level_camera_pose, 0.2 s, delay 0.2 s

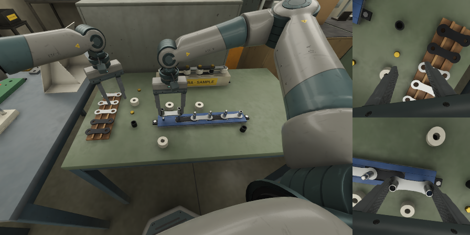R -24 452 434, 0 100 0, -100 0 -9, 92. L -280 425 485, 0 100 0, -81 0 -59, 63. Camera 533, 0 75 66, 100 0 0
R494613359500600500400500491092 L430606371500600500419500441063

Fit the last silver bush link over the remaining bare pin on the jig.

R494616358500600500400500491080 L430606371500600500419500442063
